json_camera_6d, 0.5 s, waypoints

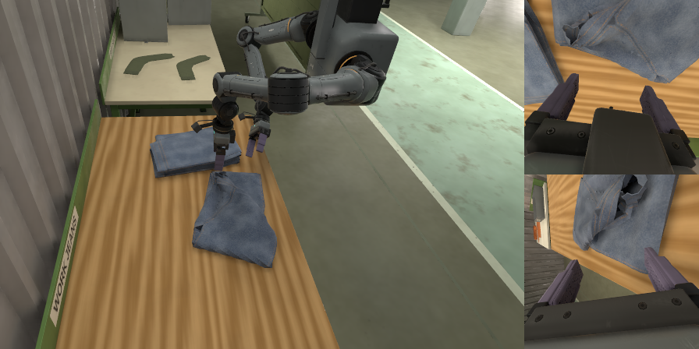R -32 -95 1482, -21 94 -26, -45 15 88, 92. L -155 -59 1271, -18 75 63, 12 65 -75, 94. Base. Camera 1810, 12 -76 -64
{"right": {"position": [-0.032, -0.095, 1.482], "rotation": [-0.871, -0.302, -0.388, -0.445, 0.148, 0.883], "gripper": 0.092}, "left": {"position": [-0.155, -0.059, 1.271], "rotation": [0.976, 0.065, 0.207, 0.115, 0.654, -0.747], "gripper": 0.094}, "base": [0.000, 0.000, 0.000]}

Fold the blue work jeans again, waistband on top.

{"right": {"position": [-0.032, -0.095, 1.482], "rotation": [-0.871, -0.302, -0.388, -0.445, 0.148, 0.883], "gripper": 0.092}, "left": {"position": [-0.100, -0.027, 1.327], "rotation": [0.952, 0.289, -0.104, -0.249, 0.529, -0.811], "gripper": 0.094}, "base": [0.000, 0.000, 0.000]}
